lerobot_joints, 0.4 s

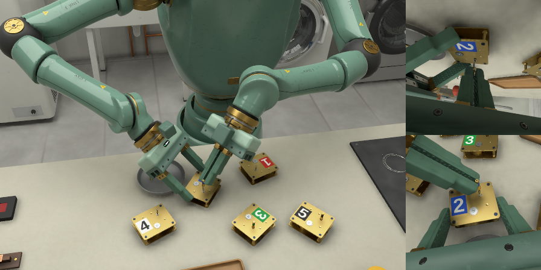R joints 81 72 -90 119 -116 28 -5, 525 -221 824, 51 57 -65, 75 -66 0, 69. L joints 82 -2 -80 81 67 -65 -138, 546 -200 857, 35 -60 -72, 86 51 0, 3. Torso joints 218. Camera 1077 -355 1478, -71 19 -67, 26 97 0
{"right_j1.pos": 80.5, "right_j2.pos": 72.1, "right_j3.pos": -90.2, "right_j4.pos": 118.9, "right_j5.pos": -116.5, "right_j6.pos": 28.4, "right_j7.pos": -5.0, "right_grip.pos": 63, "left_j1.pos": 82.0, "left_j2.pos": -1.8, "left_j3.pos": -80.0, "left_j4.pos": 81.5, "left_j5.pos": 67.3, "left_j6.pos": -65.2, "left_j7.pos": -137.5, "left_grip.pos": 3, "t1.pos": 217.7}

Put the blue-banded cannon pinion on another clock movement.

{"right_j1.pos": 80.5, "right_j2.pos": 72.1, "right_j3.pos": -90.2, "right_j4.pos": 118.9, "right_j5.pos": -116.4, "right_j6.pos": 28.3, "right_j7.pos": -5.0, "right_grip.pos": 54, "left_j1.pos": 81.7, "left_j2.pos": -1.9, "left_j3.pos": -80.2, "left_j4.pos": 81.4, "left_j5.pos": 66.9, "left_j6.pos": -65.0, "left_j7.pos": -137.5, "left_grip.pos": 0, "t1.pos": 217.8}
